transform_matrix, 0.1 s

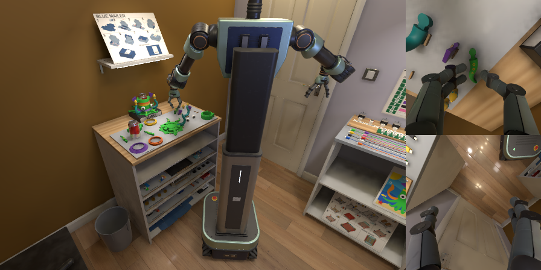R 425 -592 1078, 0 0 -100, 0 100 0, 126, tips 0 -75 146, 12 74 147, -12 74 147. L 498 465 921, 0 -1 -100, 12 99 -1, 24, tips 0 21 146, 12 -20 147, -12 -20 147. Base. Camera -1016 177 1625, 84 3 -54, 5 -100 1
right matrix: -1.000 0.000 -0.002 0.425 0.000 1.000 0.001 -0.592 0.002 0.001 -1.000 1.078; gripper: 0.126; thumb: 0.000 -0.075 0.146; index: 0.012 0.074 0.147; middle: -0.012 0.074 0.147
left matrix: -0.993 0.122 -0.004 0.498 0.122 0.992 -0.008 0.465 0.003 -0.008 -1.000 0.921; gripper: 0.024; thumb: 0.000 0.021 0.146; index: 0.012 -0.020 0.147; middle: -0.012 -0.020 0.147
base: 0.000 0.000 0.000

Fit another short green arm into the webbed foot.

right matrix: -1.000 0.000 -0.001 0.425 0.000 1.000 0.001 -0.592 0.001 0.001 -1.000 1.078
left matrix: -0.993 0.119 0.000 0.500 0.119 0.993 -0.004 0.465 0.000 -0.004 -1.000 0.916; index: 0.012 -0.021 0.147; middle: -0.012 -0.019 0.147
